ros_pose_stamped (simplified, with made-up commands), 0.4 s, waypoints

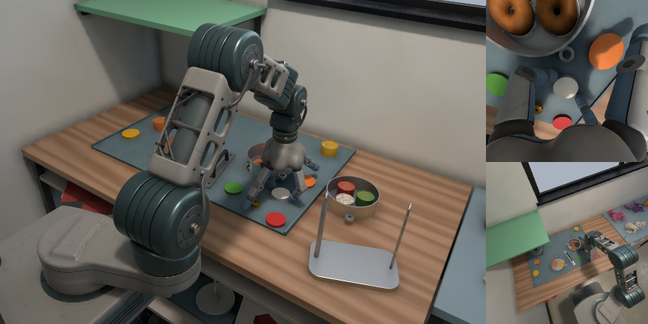R 545 -144 26, 4 -1 -100, -29 -96 0, 53, tips 0 -36 158, 124 0 138, 0 37 158, -124 0 138. Base. Camera -223 -524 667, 70 46 -55, 56 -83 2
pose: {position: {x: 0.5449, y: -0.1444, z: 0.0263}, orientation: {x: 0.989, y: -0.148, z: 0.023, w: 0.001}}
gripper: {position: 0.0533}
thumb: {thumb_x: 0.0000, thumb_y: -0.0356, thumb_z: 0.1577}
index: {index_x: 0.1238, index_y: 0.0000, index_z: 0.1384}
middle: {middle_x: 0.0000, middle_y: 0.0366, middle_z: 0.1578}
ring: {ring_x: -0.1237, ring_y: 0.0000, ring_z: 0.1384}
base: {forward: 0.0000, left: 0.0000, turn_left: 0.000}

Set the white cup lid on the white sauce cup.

pose: {position: {x: 0.5452, y: -0.1440, z: 0.0262}, orientation: {x: 0.989, y: -0.148, z: 0.023, w: 0.001}}
gripper: {position: 0.0301}
thumb: {thumb_x: 0.0000, thumb_y: -0.0299, thumb_z: 0.1567}
index: {index_x: 0.1229, index_y: 0.0000, index_z: 0.1396}
middle: {middle_x: 0.0000, middle_y: 0.0297, middle_z: 0.1573}
ring: {ring_x: -0.1222, ring_y: 0.0000, ring_z: 0.1394}
